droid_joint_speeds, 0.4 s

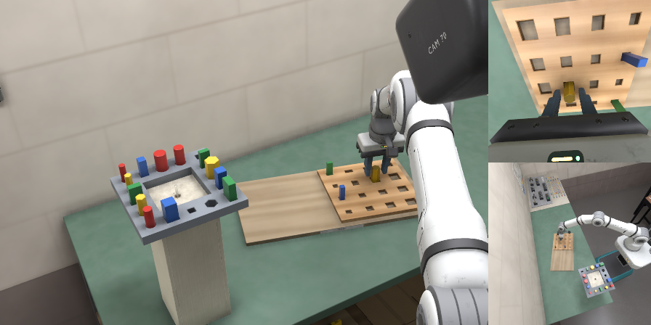R joints 36 66 58 3 46 -15, 670 -432 836, 16 -7 -98, 39 92 0, 35. Torso joints 536. Camera -229 483 1738, 72 -41 -56, -54 -84 -7

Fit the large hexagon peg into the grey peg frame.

[0.00, 0.00, 0.00, 0.00, 0.00, 0.00, 0.91, 0.000]
